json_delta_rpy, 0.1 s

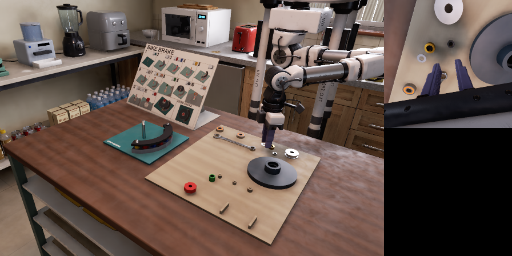R 610 96 53, 0 0 -100, 77 64 0, 27. Base. Camera 1441 361 536, -73 -51 -46, -58 81 2

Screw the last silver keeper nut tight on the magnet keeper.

{"arm": {"position": {"x": -2.7, "y": 8.2, "z": -0.3}, "rotation": {"roll": -0.1, "pitch": -0.1, "yaw": 3.6}}}
